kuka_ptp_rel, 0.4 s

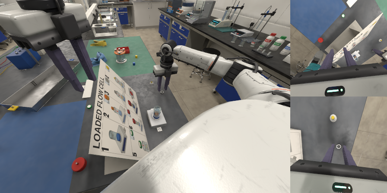R joints 54 63 -53 87 -105 94 -140, 471 -437 841, 0 0 -100, -38 -93 0, 35. L joints 115 1 -85 71 -68 103 -75, 430 -49 1114, 0 0 -100, 52 -86 0, 41. Torso joints 341. Base. Camera 134 -47 1309, 54 -40 -74, -60 -80 0

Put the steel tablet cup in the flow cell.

R: PTP_REL {A1 -0.94, A2 -0.36, A3 -0.41, A4 -0.65, A5 -0.49, A6 -1.39, A7 -0.25}
L: PTP_REL {A1 0.00, A2 -0.04, A3 -0.01, A4 -0.07, A5 0.00, A6 0.01, A7 -0.04}
